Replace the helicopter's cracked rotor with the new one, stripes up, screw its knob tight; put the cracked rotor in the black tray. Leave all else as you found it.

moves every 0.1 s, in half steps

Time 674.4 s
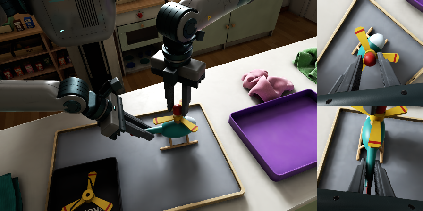C546 R487641361564576511517500401018e362571351 L509621365500600500583500445040e567550426

hold
hold
L498496501500492500500
L498496501500454500500e497492497
L498496501500410500500
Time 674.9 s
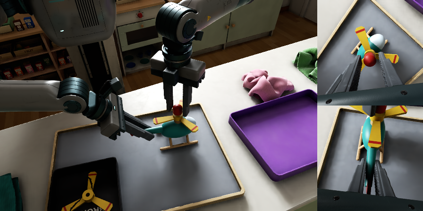C546 R487641361564576511517500401018e362571351 L509621365500600500588500452040e567550426

L497498503500378500500
L497498503500366500500e497494497
L497498503500362500500
L498496501500362500500e494486496
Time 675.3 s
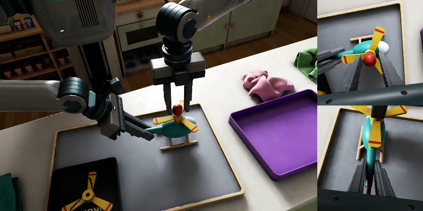C546 R487641361564576511517500401018e362571351 L509621365500600500596500527040e567548427

L498498501500362500500
L498498501499362498500
L498498501499362498500e497492497
L498496501499364498500
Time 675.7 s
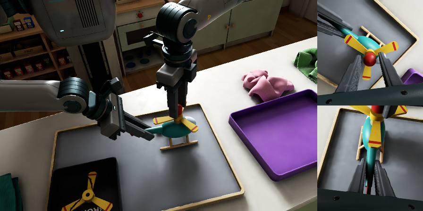C546 R487641361564576511517500401018e362571351 L509621365500600500544500590040e567546427

L498496501500364500500e495484498
L496498501500364500500
L498498501500362500500
L499498503500362500500e497492499
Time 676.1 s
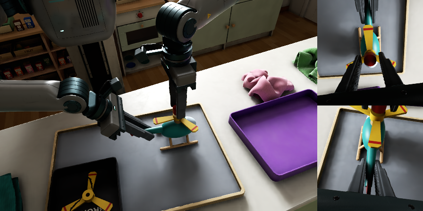C546 R487641361564576511517500401018e362571351 L509621365500600500464500593040e566544427

L499498503500362500500
L497498503500362500500e494488496
L496498501500362500500
L498498501500364500500e494488496
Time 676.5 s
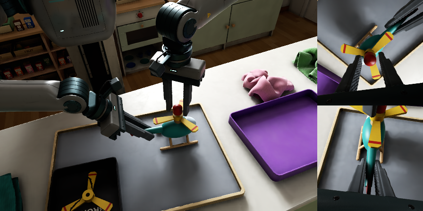C546 R487641361564576511517500401018e362571351 L509621365500600500406500535040e566542427

L498498501500364500500
L498498501500364500500e495486498
L498498501500362500500
L498496501500370500500
